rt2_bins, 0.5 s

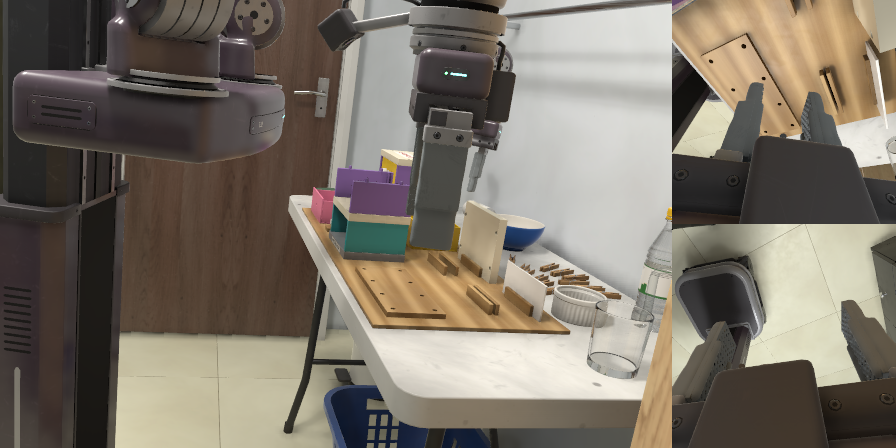R 344 -408 1021, 0 0 -100, 0 -100 0, 94. L 460 329 940, -11 -10 -99, 93 -35 -6, 36. Base. Camera 299 -908 1124, -5 97 -23, 99 8 11

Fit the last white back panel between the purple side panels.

0 128 128 128 128 128 128 0 188 65 129 139 118 199 158 128 128 128
